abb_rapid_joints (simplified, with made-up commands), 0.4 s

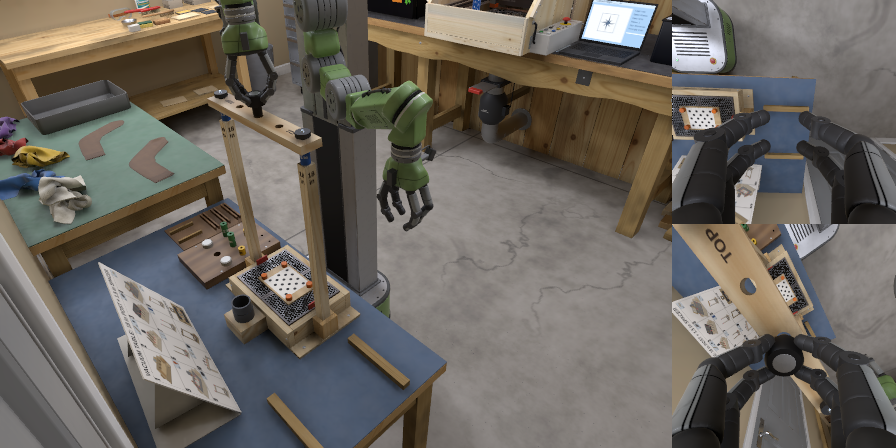R joints -60 53 61 8 67 -155 -24, 370 309 1292, 5 10 -99, -86 50 1, 19, tips 20 -17 145, 18 18 146, -18 18 145, -18 -17 145. L joints 70 -3 76 39 59 -147 -100, 241 632 1060, 0 0 -100, 0 100 0, 30, tips 18 23 147, 18 -23 147, -18 -23 147, -18 23 146. Torso joints 825. Base. Camera 872 1175 1663, -50 -62 -60, -75 66 -6
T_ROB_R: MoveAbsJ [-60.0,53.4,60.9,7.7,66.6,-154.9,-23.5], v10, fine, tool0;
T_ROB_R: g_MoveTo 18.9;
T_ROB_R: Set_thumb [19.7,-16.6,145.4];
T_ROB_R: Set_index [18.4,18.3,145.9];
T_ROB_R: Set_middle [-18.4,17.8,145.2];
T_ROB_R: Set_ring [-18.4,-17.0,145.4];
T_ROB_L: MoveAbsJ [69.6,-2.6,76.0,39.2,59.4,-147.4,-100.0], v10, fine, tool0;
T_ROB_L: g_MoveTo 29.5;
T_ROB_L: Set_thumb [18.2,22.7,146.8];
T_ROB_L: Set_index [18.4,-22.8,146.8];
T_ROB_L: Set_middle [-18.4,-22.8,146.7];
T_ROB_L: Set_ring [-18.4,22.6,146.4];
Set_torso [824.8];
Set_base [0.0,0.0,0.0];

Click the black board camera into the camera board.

T_ROB_R: MoveAbsJ [-59.9,51.7,61.2,8.8,66.1,-154.3,-24.1], v20, fine, tool0;
T_ROB_R: g_MoveTo 4.2;
T_ROB_R: Set_thumb [16.7,5.4,134.4];
T_ROB_R: Set_index [21.4,-16.7,125.9];
T_ROB_R: Set_middle [-15.4,-14.2,128.2];
T_ROB_R: Set_ring [-15.4,15.0,128.4];
T_ROB_L: g_MoveTo 29.4;
T_ROB_L: Set_thumb [18.2,22.4,146.6];
T_ROB_L: Set_index [18.4,-22.3,146.7];
T_ROB_L: Set_ring [-18.4,22.7,146.4];
